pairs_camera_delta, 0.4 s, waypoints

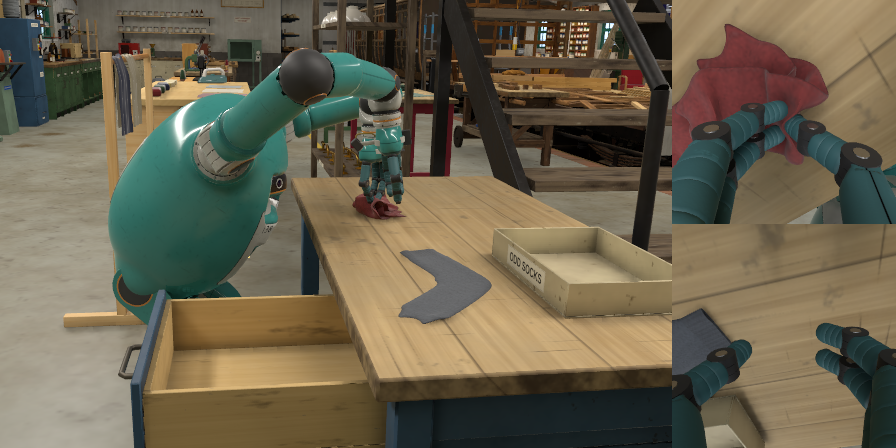R 132 -69 1515, 15 95 27, 1 -28 96, 51, tips 0 -35 145, 12 33 146, -12 33 146. L 91 -70 1738, -1 97 23, -58 18 -80, 0, tips 0 8 146, 12 -5 147, -12 -6 148. Base. Camera 1240, 2 -97 -25

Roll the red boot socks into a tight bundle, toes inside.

R: position x=+0 y=+0 z=+1 rotation rx=+0.1 ry=+0.0 rz=+0.0 grip=+1 thumb thumb_x=+0 thumb_y=+0 thumb_z=+0 index index_x=+0 index_y=+0 index_z=+0 middle middle_x=+0 middle_y=+0 middle_z=+1 | L: position x=-14 y=+31 z=-15 rotation rx=+8.4 ry=+4.4 rz=-3.6 grip=+1 thumb thumb_x=+0 thumb_y=-29 thumb_z=-17 index index_x=+0 index_y=+21 index_z=-12 middle middle_x=+0 middle_y=+24 middle_z=-13 | base forward=+0 left=+0 turn_left=+0.0
